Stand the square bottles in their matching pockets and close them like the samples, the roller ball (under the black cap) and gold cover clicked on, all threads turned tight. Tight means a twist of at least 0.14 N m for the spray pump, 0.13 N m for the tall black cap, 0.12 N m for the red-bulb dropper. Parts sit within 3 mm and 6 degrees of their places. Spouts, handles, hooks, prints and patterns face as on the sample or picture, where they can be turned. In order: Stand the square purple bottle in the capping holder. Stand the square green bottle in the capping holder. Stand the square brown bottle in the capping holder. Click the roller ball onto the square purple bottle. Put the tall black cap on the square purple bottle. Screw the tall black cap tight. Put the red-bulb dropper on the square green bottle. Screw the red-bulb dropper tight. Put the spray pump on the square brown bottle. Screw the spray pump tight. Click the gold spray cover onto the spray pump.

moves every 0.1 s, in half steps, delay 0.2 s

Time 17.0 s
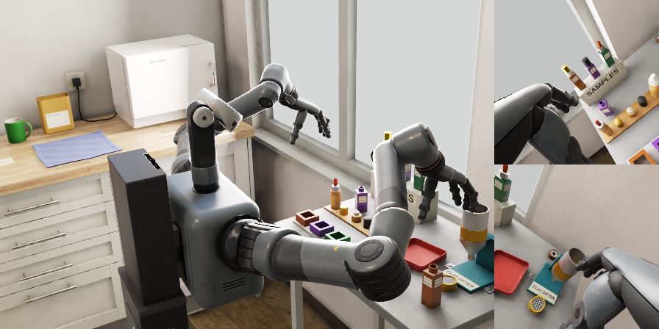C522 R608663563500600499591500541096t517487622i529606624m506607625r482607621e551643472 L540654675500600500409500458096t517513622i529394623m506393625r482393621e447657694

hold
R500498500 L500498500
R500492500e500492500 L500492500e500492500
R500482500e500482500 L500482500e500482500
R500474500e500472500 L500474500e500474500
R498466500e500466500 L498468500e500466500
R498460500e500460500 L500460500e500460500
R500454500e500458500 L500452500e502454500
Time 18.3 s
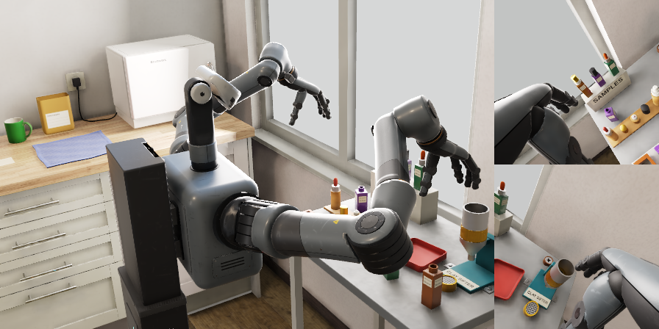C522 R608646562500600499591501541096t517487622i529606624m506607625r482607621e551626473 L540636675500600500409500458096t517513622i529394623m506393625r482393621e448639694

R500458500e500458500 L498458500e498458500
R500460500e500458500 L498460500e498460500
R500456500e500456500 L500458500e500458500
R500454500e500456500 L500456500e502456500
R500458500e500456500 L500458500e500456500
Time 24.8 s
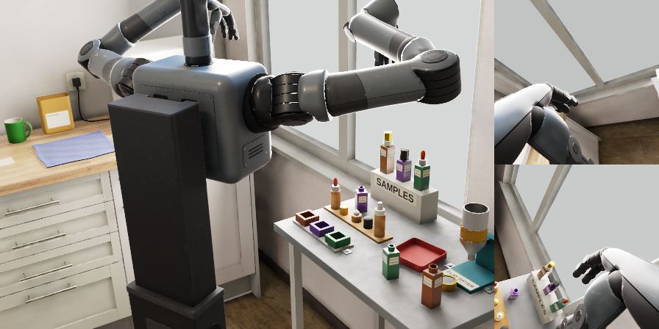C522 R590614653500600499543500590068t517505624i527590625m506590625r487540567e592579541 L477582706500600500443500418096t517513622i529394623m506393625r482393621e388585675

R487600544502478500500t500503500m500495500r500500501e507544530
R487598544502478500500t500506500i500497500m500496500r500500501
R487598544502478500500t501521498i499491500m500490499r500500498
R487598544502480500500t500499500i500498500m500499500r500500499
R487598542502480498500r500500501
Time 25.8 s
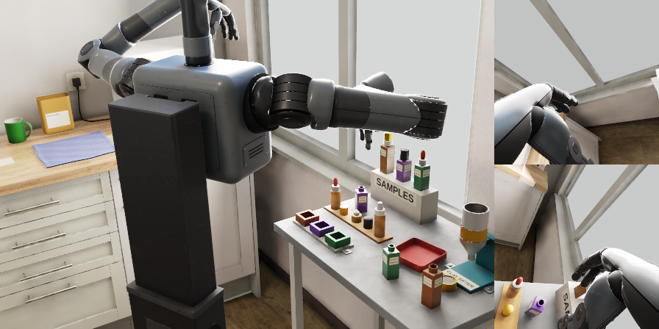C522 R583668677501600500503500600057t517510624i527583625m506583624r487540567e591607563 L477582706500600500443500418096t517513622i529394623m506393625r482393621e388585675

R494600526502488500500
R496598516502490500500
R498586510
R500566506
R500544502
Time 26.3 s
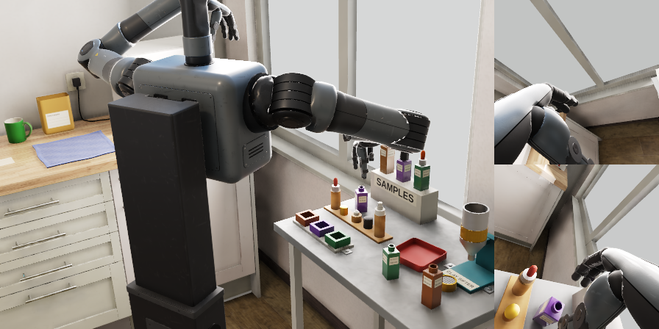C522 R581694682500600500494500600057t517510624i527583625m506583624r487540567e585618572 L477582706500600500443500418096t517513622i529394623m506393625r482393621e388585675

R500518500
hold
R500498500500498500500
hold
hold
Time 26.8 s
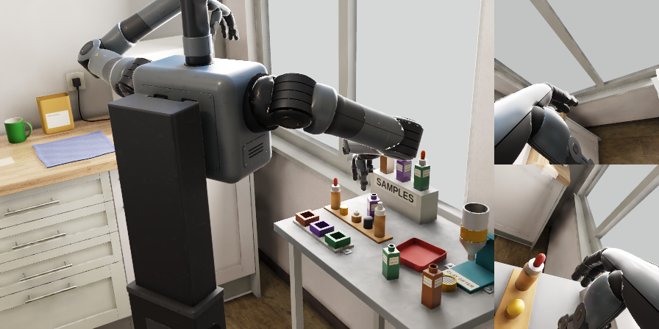C522 R581698683500600501493499600057t517510624i527583625m506583624r487540567e583621573 L477582706500600500443500418096t517513622i529394623m506393625r482393621e388585675

hold
R506490488
R513482472
R523486452
R527492437
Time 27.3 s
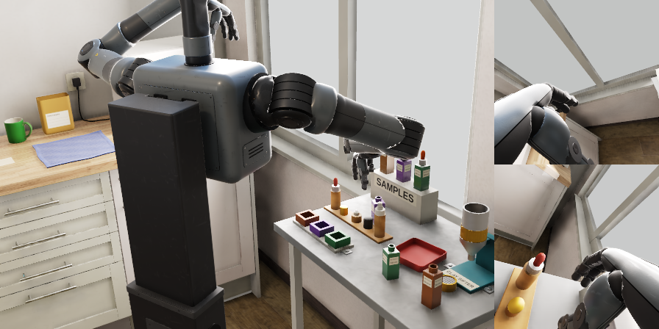C522 R582696680501600501493499600057t517510624i527583625m506583624r487540567e585620570 L477582706500600500443500418096t517513622i529394623m506393625r482393621e388585675

R529500435500498500500e519478446
R527506439e515478452
R519514458e507490468
R512516474e504496484
R506510490
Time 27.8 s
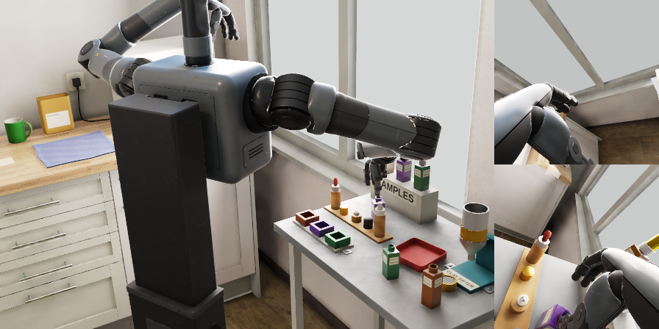C522 R589697664501600501492499600057t517510624i527583625m506583624r487540567e589615557 L477582706500600500443500418096t517513622i529394623m506393625r482393621e388585675

R502504498
hold
hold
R502524496t500503500i500498500m500497500
R504546494500498500500t500505500i500495500m500495500
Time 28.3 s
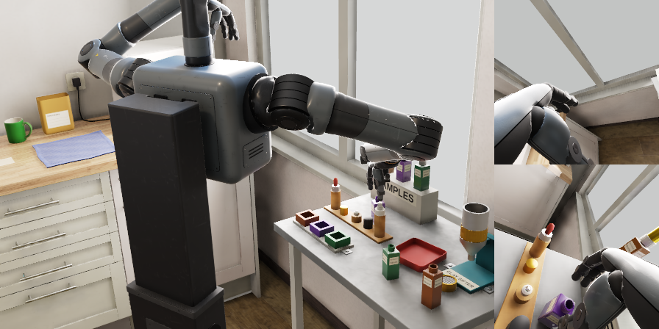C522 R590698663501600501492499600057t517510624i527583625m506583624r487540567e589615556 L477582706500600500443500418096t517513622i529394623m506393625r482393621e388585675

R502552494
R502544498t500504500i500495500m500495500
R500526500t500504500i500495500m500495500
Rt500504500i500495500m500495500
Rt500504500i499494500m500495500
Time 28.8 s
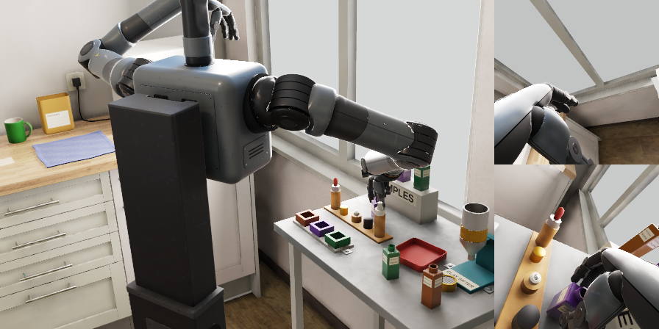C522 R590709662500600501491499600044t517516624i526577625m506576624r487540567e587620559 L477582706500600500443500418096t517513622i529394623m506393625r482393621e388585675

Rt500504500i499494500m500495500
Rt500504500i499494500m500495500
Rt500505500i499494500m500495500
Rt500505500i500496500m500495500
R500496498t500505499i500497499m500499500
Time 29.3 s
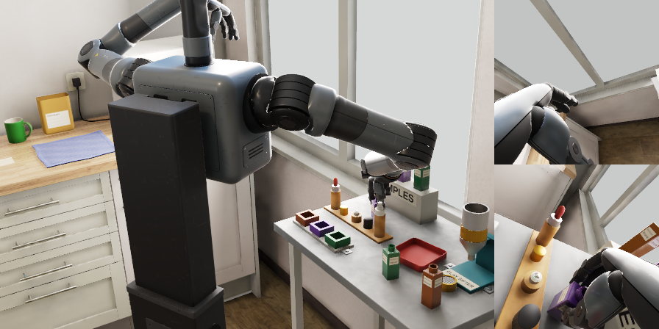C522 R590709662500600501491499600031t517521624i525568625m506569625r487540567e587620559 L477582706500600500443500418096t517513622i529394623m506393625r482393621e388585675

R500478498t501515497i499493498m500495498r500500498
R496456498500502500500t502525493i499488496m500491496r500500497
R478440494500514500500t503527492i499486496m500488495r500500497
R456438485500530500500t503527491i499485495m500487495r500500497
R440454479500542500500t503527492i499485496r500500497
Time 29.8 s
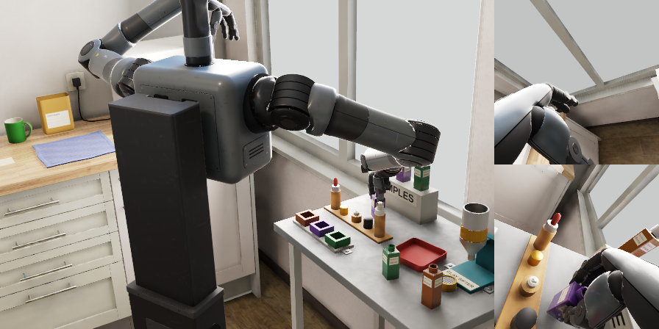C522 R589701661500600500496500600028t517523624i525568625m506568624r487540564e588618555 L478582706500600500443500418096t517513622i529394623m506393625r482393621e388585675

R430472477500548500500r500500497
R428486477500552500500r500500497
R428492477500554500500
R428496477500552500500r500501497
R428498475500552500500e458556507
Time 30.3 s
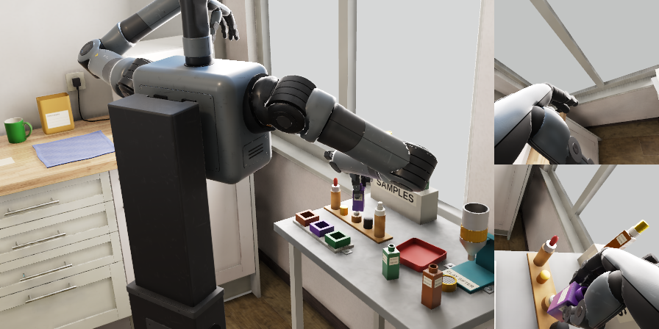C522 R569693655501600501545499589028t516523624i525567625m506568624r487540560e580631545 L477582706500600500443500418096t517513622i529394623m506393625r482393621e388585675

R426500475500552500500e452554517
R426502475500550500500r500501499e446556525
R430506477500548500500e442554527
R438514479498544500500e443548529
R454524485498532500500e454534523
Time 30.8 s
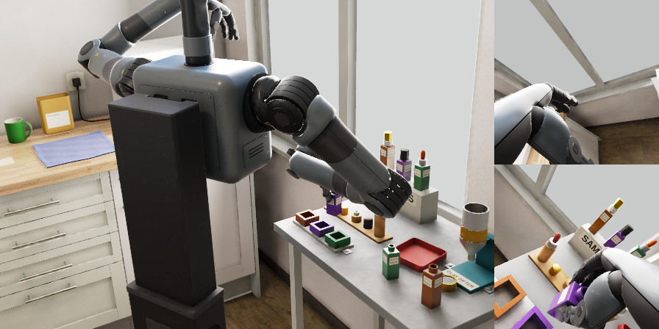C522 R551693649502600502579498562028t516523624i525567625m506568624r487542557e567646549 L477582706500600500443500418096t517513622i529394623m506393625r482393621e388585675

R472528493498518500500
R486520496498508500500
hold
hold
hold
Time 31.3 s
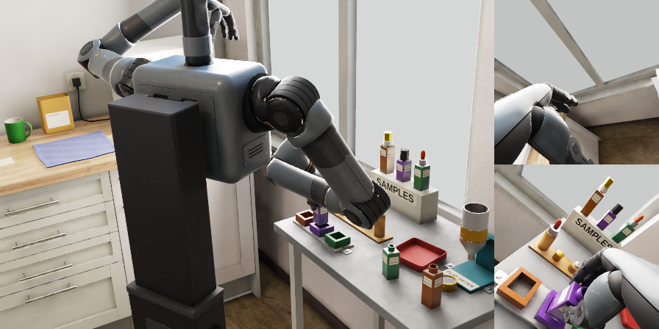C522 R544698647502600500588498547028t516523624i525567625m506568624r487542557e560652552 L477582706500600500443500418096t517513622i529394623m506393625r482393621e388585675

R502508500498502500500
R506518502498506498500
R504524502
R502526500
R500526498
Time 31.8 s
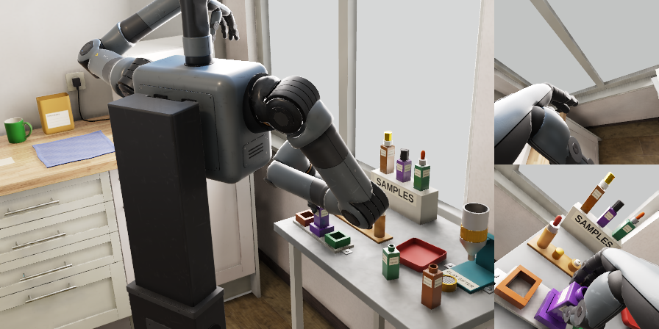C522 R545701647503600499589498545028t516523624i525567625m506568624r487542557e558652553 L477582706500600500443500418096t517513622i529394623m506393625r482393621e388585675

R500524498
hold
R500504500t504527492r500501499
hold
hold
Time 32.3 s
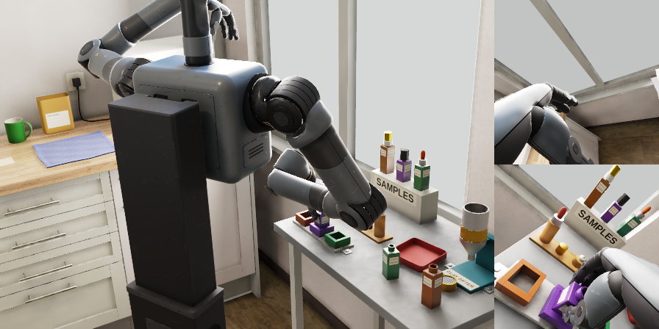C522 R545706647503600499589498545028t516523624i525567625m506568624r486543557e558653553 L477582706500600500443500418096t517513622i529394623m506393625r482393621e388585675

Rt503521495i499488497m500490497
R500500500t501507499i500496499m500497499
Rt500499500i500501500m500501500
Rt500499500i500501500m500501500
Rt500499500i500502500m500502500
R500496498t500498500i500502500m500502500
R500478498t500495500i501507500m500506500r500499502
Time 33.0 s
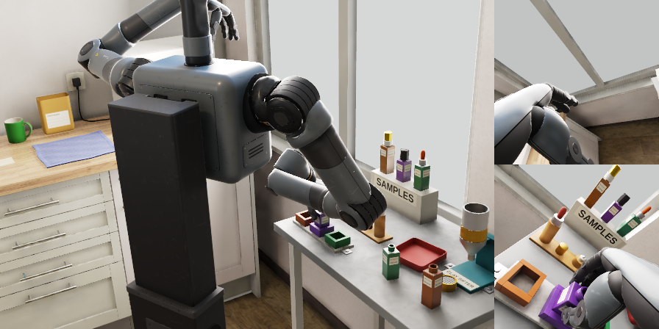C522 R545706647503600499589498545033t516520624i526569625m506570625r486543556e558653553 L477582706500600500443500418096t517513622i529394623m506393625r482393621e388585675

R502458498t500491500i501511500m500510500r500498506e512492502
R510440492500494500500t500490500i501512500m500512500r500497507
R522434482500484500500r500498506
R535452467500474500500t500497500r500500504
R549478455500464500500r500500503
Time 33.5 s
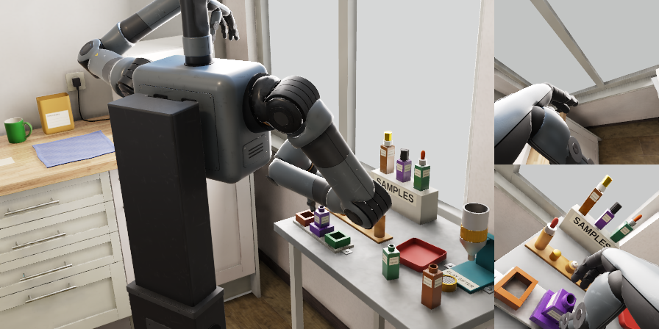C522 R548694645503600500587498550056t516510624i527583625m506583625r487540563e562650550 L477582706500600500443500418096t517513622i529394623m506393625r482393621e388585675

R555492451500460502500
R555496449500460502500e552420415
R553500447500460500500r500500501e546410419
R551502445500462500500e537404425
R547502443500462500500
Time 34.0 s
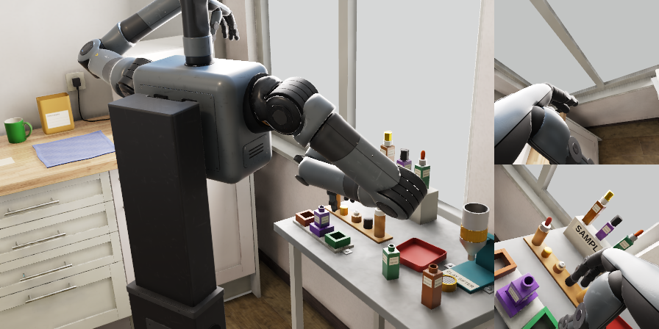C522 R563691630502600500560498580058t516509624i527584625m506584625r487540567e576631527 L477582706500600500443500418096t517513622i529394623m506393625r482393621e388585675

R543500439500462502500
R541500433500460502500
R537502431502460502500
R533502427502460500500
R531502425500462500500
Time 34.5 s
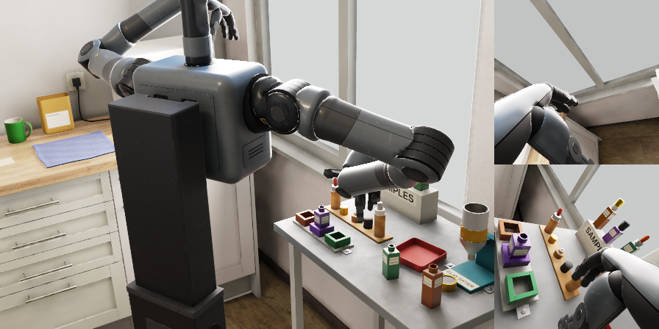C522 R573691614501600501530499595058t516509624i527584625m506584625r487540567e580602512 L477582706500600500443500418096t517513622i529394623m506393625r482393621e388585675

R529502423500462502500
R525504424500460502500
R523506424498462502500
R519510432498468502500
R515514448500476502500
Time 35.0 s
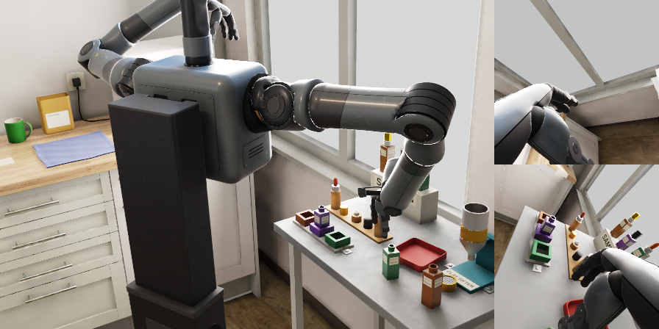C522 R581692593501600501493499600058t516509624i527584625m506584625r487540567e577583506 L477582706500600500443500418096t517513622i529394623m506393625r482393621e388585675

R509516468500484502500
R504510486500492500500
R502504496
hold
hold
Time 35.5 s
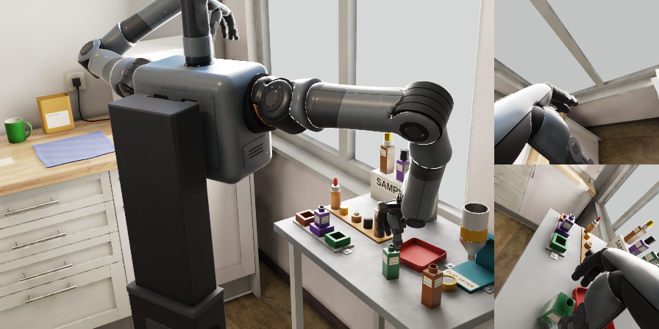C522 R583695585500600501480499598058t516509624i527584625m506584625r487540567e575583504 L477582706500600500443500418096t517513622i529394623m506393625r482393621e388585675

R502522498t500502500i500498500m500497500
R502546498t500504500i500496500m500495500
R502552502m500495500
R502544500t500504500i500495500m500495500
R500524500t500504500i500495500m500495500
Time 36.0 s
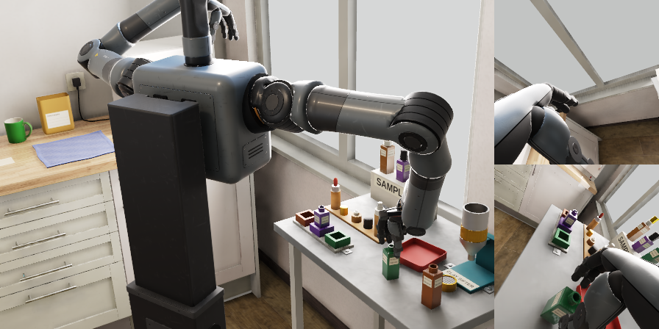C522 R583703585500600501480499598051t516512624i527580625m506580625r487540567e576591504 L477582706500600500443500418096t517513622i529394623m506393625r482393621e388585675

R498508500i499494500m500495500
R498500500t500504500i499494500m500495500
Rt500504500i499493500m500495500
Rt500505500i499493500m500495500
Rt500505500i499493500m500495500
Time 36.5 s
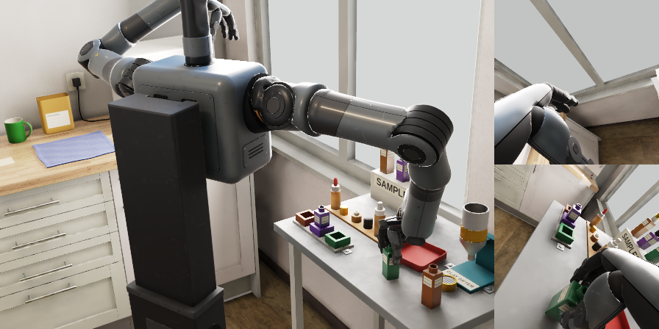C522 R583706585500600501480499598038t517518624i526572625m506572625r487540567e576594504 L477582706500600500443500418096t517513622i529394623m506393625r482393621e388585675

Rt500505500i499493500m500495500
R500496500t500500499i500498500m500495500
R500476500t501507498i500495498m500498499
R498456506500504500500t502519496i499491497m500494497r500500497
R487458532500522500500t503528493i499487496m500491496
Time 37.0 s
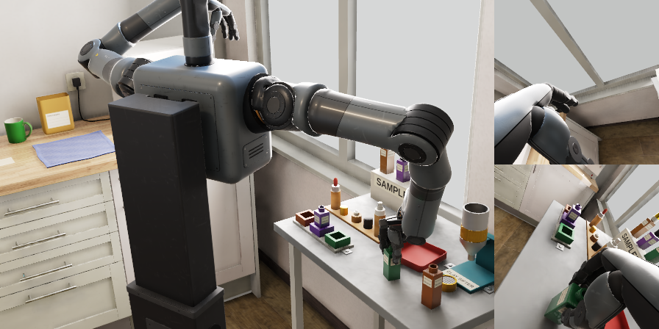C522 R584704585500600501480499598031t516519624i525566625m506567625r487540567e576592504 L477582706500600500443500418096t517513622i529394623m506393625r482393621e388585675

R477468562500540500500t503529492i499486495m500489495r500500497
R473476579500550500500i499485495r500500497
R472484585500554500500m500488495r500500497
R470490583500556500500r500500497
R467492579500556498500m500489496r500500497e504592522
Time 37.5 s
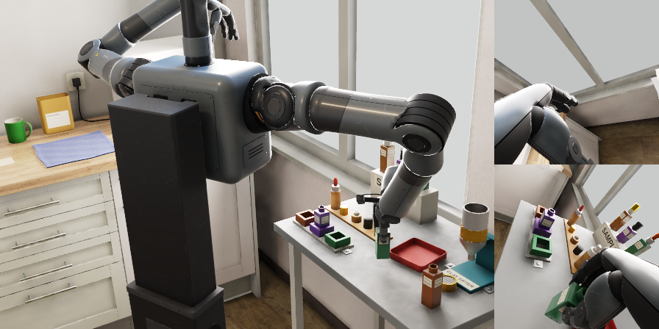C522 R578696601500600501516499599028t516522623i525566625m506567624r487540562e578592508 L477582706500600500443500418096t517513622i529394623m506393625r482393621e388585675

R463492571500554498500e497606530
R459490567500554498500r500501497e487618538
R453490563500554500500e477624550
R447492555500554500500e467622561
R443494543500552498500r500501499e457612565
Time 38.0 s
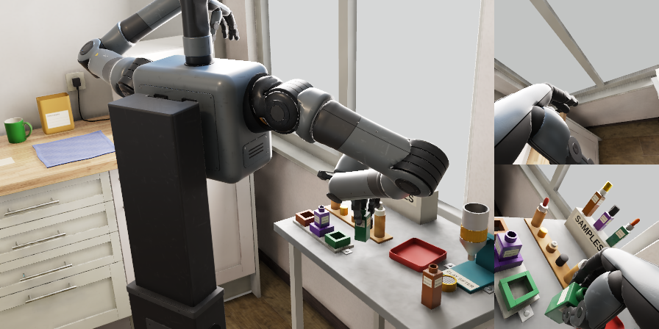C522 R568694620501600500563499577028t516522623i525566625m506567624r487541558e577621517 L477582706500600500443500418096t517513622i529394623m506393625r482393621e388585675

R443498531500548498500e451596565
R454506519500536498500
R470514511500522498500
R486510506500510500500
hold
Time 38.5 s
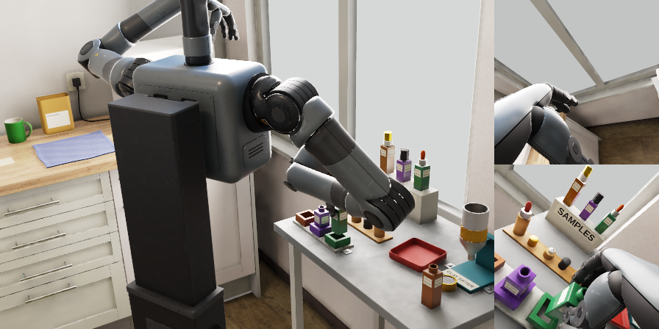C522 R555695628502600500588498548028t516522623i525566625m506567624r487542557e566644532 L477582706500600500443500418096t517513622i529394623m506393625r482393621e388585675

hold
hold
R500500498
hold
R500500498
hold
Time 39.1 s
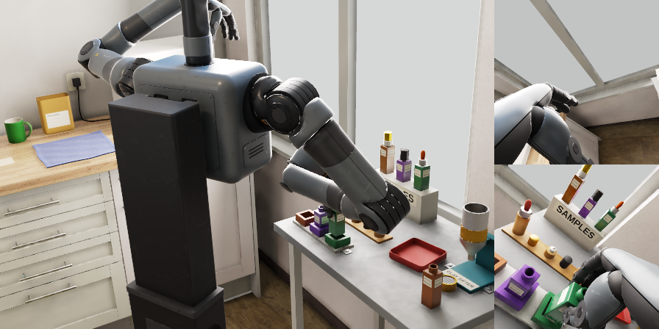C522 R554695628502600500588498547028t516522623i525566625m506567624r487542557e565644532 L477582706500600500443500418096t517513622i529394623m506393625r482393621e388585675

hold
hold
R500508502498506498500
R500516504498510498500
R500524504
R502528500
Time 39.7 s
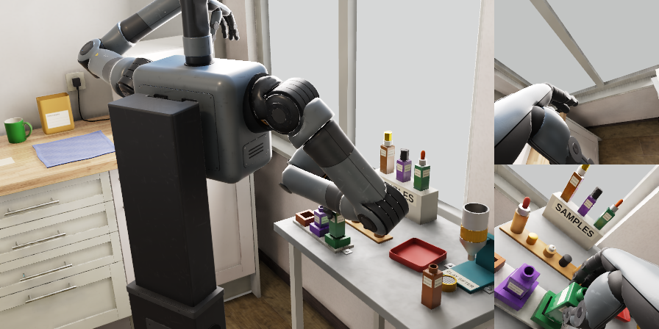C522 R555697629503600499590498544028t516522623i525566625m506567624r487542557e564646534 L477582706500600500443500418096t517513622i529394623m506393625r482393621e388585675

R502528498
R500524498
R498514500
hold
hold
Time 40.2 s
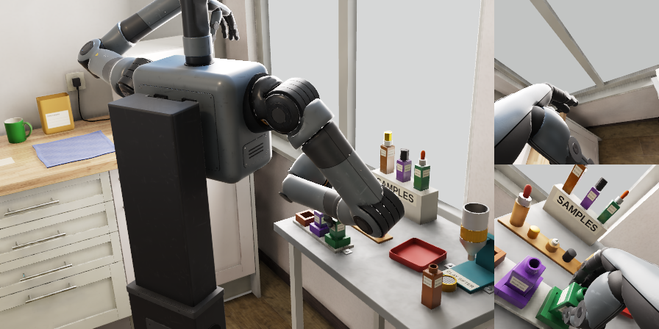C522 R555704629503600499590498544028t516522623i525566625m506567624r487542557e562647534 L477582706500600500443500418096t517513622i529394623m506393625r482393621e388585675

hold
Rt503521495i499488497m500491497r500501500
R500498500t501507499i500496499m500497499
Rt500499500i500501500m500501500r500499500
Rt500499500i500501500m500501500r500499500
Rt500499500i500502500m500502500
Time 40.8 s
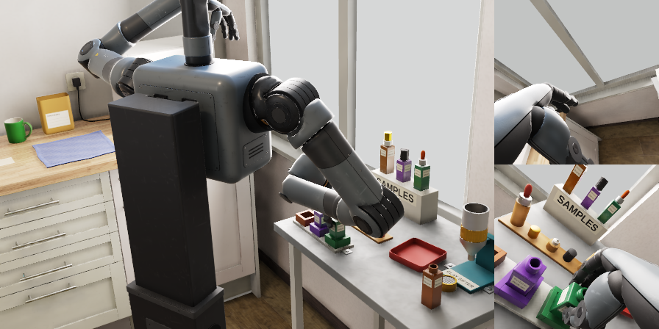C522 R555703629503600499590498544032t516520624i525567625m506568625r487542557e562647534 L477582706500600500443500418096t517513622i529394623m506393625r482393621e388585675

R500496500t500498500i500502500m500502500
R500476500t500495500i501507500m500506500r500500502e510494502
R500452498t501491500i501512500m500510500r500499505
R502428498t501491500i501513500m500512500r500498506
R506408500t501494500m500509500r500499506
R516400500t500498500r500500505e522484508
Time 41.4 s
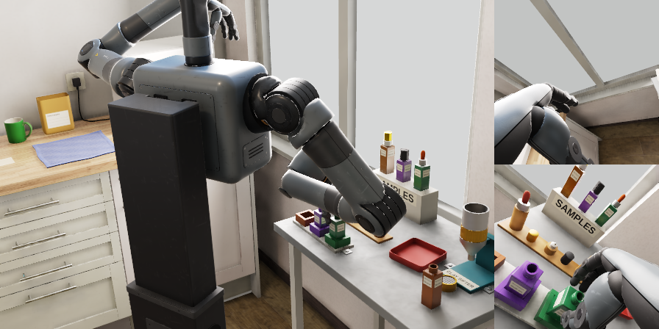C522 R555694629503600500590498543051t517512624i526579625m506579625r487540561e564646534 L477582706500600500443500418096t517513622i529394623m506393625r482393621e388585675

R530400499e528478505
R558420499500498500500r500500502e530468493
R584446496e532460477
R600482494500498500500
R606506490500496500500
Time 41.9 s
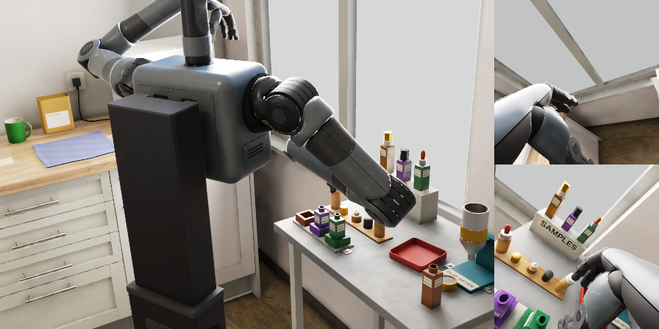C522 R567671628502600500590498544057t517509624i527583625m506584625r487540566e572638532 L477582706500600500443500418096t517513622i529394623m506393625r482393621e388585675

R604518478
R595524460502496498500e505452440
R579526439502496498500e497442424
R562524419500496500500
R544524403
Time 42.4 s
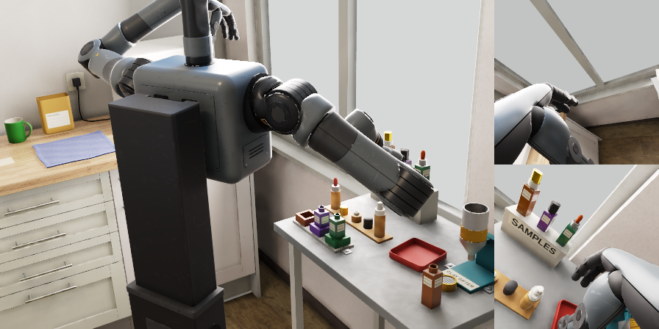C522 R594676620502600500588498548057t517510624i527583625m506584625r487540566e574625517 L477582706500600500443500418096t517513622i529394623m506393625r482393621e388585675

R530522395500498500500
R516520394502496500500
R508522394
R502522392498498500500
R500522390498498500500
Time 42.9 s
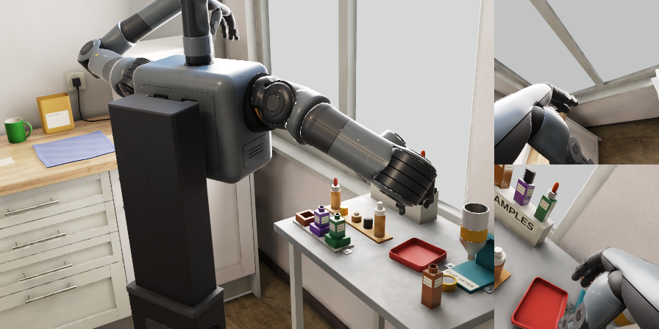C522 R601681595502600501586498550057t517510624i527583625m506584625r487540566e563608494 L477582706500600500443500418096t517513622i529394623m506393625r482393621e388585675

R500520390500498500500e421460441
R500522390500498500500
R500524396498498500500e415486460
R500524408498498500500e409514470
R499524434e430524483
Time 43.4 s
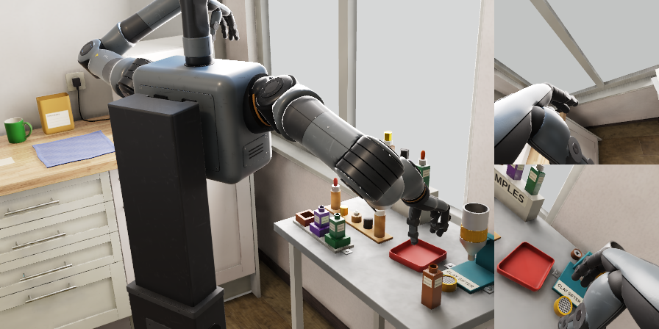C522 R601687563501600500585499553057t517510624i527583625m506584625r487540566e541599479 L477582706500600500443500418096t517513622i529394623m506393625r482393621e388585675

R499524460e458520493
R500516480
R502506494500500500500
hold
hold
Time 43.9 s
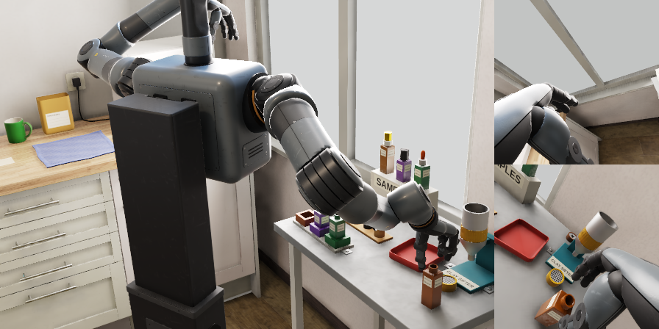C522 R601691552501600500584499554057t517510624i527583625m506584625r487540566e530602477 L477582706500600500443500418096t517513622i529394623m506393625r482393621e388585675

hold
hold
R498500502
hold
R500498502
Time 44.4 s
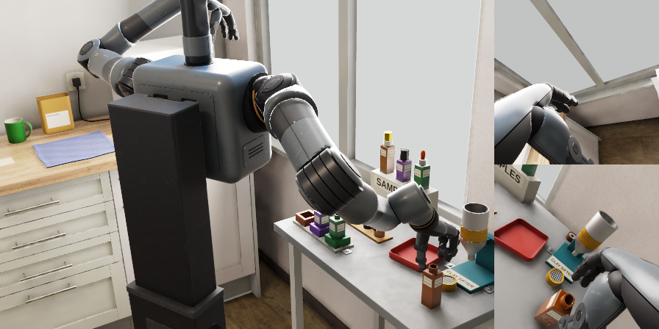C522 R601691553501600500584499554057t517510624i527583625m506584625r487540566e531603477 L477582706500600500443500418096t517513622i529394623m506393625r482393621e388585675

hold
hold
hold
R500524500t500505500i500496500m500495500
R502548500
R502552500i500496500m500495500
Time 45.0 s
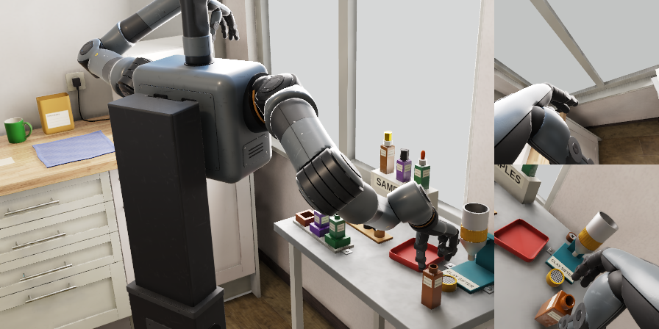C522 R601692553501600500584499554057t517510624i527583625m506584625r487540566e531604477 L477582706500600500443500418096t517513622i529394623m506393625r482393621e388585675

R500544500t500504500i500495500m500495500
R498524502t500504500i500495500m500495500
R498506502t500504500i499494500m500495500
Rt500504500i499493500m500495500
Rt500504500i499493500m500495500
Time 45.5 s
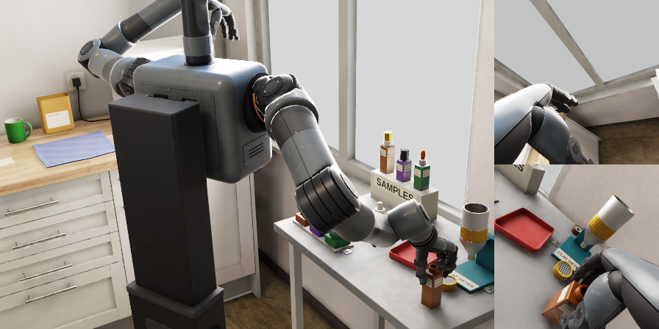C522 R601702553501600500584499554042t517517624i526576625m506575625r487540566e530612479 L477582706500600500443500418096t517513622i529394623m506393625r482393621e388585675

Rt500504500i499493500m500495500
Rt500505500i499493500m500495500
Rt500500499i500498499m500495500
R500496498t500506499i500495499m500498499
R500478498t501516496i499491497m500495497r500500498
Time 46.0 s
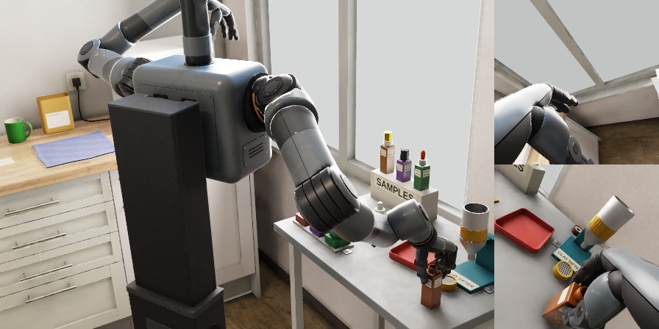C522 R601702553501600500584499554031t517520624i525567626m506568625r487540566e530612479 L477582706500600500443500418096t517513622i529394623m506393625r482393621e388585675

R502458506t502526494i499487497m500491496r500500497
R503452536t503528492i499486495m500489495
R503454566i499485496m500488496r500500497
R506460588i499485495r500500497e554518521
R508466600e567528531
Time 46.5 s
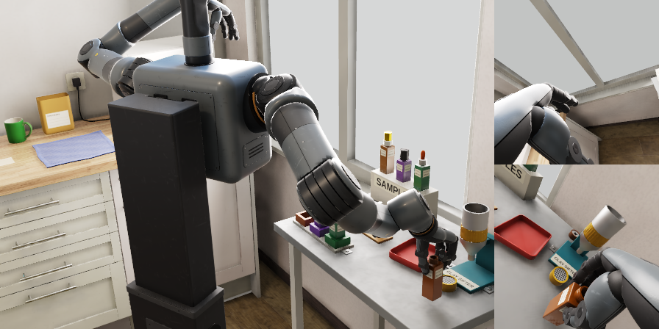C522 R601694558501600500585499553028t516522623i525566625m506567624r487540564e534609479 L477581706500600500443500418096t517513622i529394623m506393625r482393621e388585675

R508470604r500500497e571536541
R506470604500502500500e573540551
R506472602e573538557
R506472602t504527492r500501498e571538565
R506470602e565538571
